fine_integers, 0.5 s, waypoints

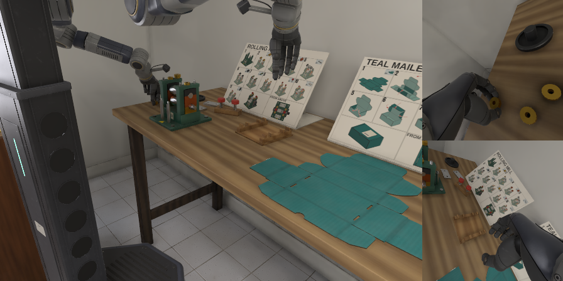R 375 -373 247, 0 0 -100, 94 35 0, 44, tips 15 17 124, 22 76 126, 4 76 126, -13 76 121, -27 78 109. L 509 272 17, 0 0 -100, -86 -51 0, 21, tips 15 -28 125, 24 -64 125, 6 -64 126, -10 -40 66, -22 -39 59. Base. Camera -405 -717 411, 74 54 -41, 59 -81 0
37484,-37336,24709,17905,25789,-9,4361,1502,1748,12418,2152,7604,12568,413,7613,12573,-1267,7629,12121,-2735,7828,10897,50900,27239,1695,-27252,15627,-66,2057,1475,-2847,12481,2393,-6391,12524,606,-6416,12560,-985,-3977,6617,-2157,-3884,5944,0,0,0

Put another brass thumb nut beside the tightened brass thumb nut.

37493,-37336,24708,17908,25794,-3,4356,1519,1730,12417,2148,7665,12564,417,7618,12569,-1264,7634,12117,-2741,7843,10896,50560,26576,3762,-27329,15508,-52,368,1591,-4378,12056,2295,-5671,12328,609,-5973,12325,-979,-4013,6102,-2070,-3939,5590,-2,-3,1
